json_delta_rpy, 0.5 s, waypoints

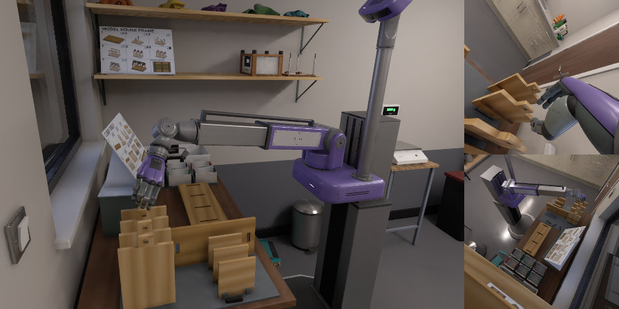R 823 301 325, 36 -1 -93, 7 100 1, 29, tips 15 26 122, 21 70 123, 4 70 123, -12 70 120, -28 72 108. Base. Camera 819 1174 757, -27 -91 -31, -96 27 3

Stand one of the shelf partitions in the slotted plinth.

{"arm": {"position": {"x": 12.6, "y": 24.6, "z": -20.6}, "rotation": {"roll": -0.6, "pitch": -0.9, "yaw": 4.5}, "grip": 0.32, "thumb": {"thumb_x": 0.1, "thumb_y": -0.3, "thumb_z": 0.1}, "index": {"index_x": 0.0, "index_y": 0.2, "index_z": 0.0}, "middle": {"middle_x": 0.0, "middle_y": 0.7, "middle_z": 0.2}, "ring": {"ring_x": 0.0, "ring_y": -0.1, "ring_z": 0.0}}, "base": {"forward": 0.0, "left": 0.1, "turn_left": 0.0}}
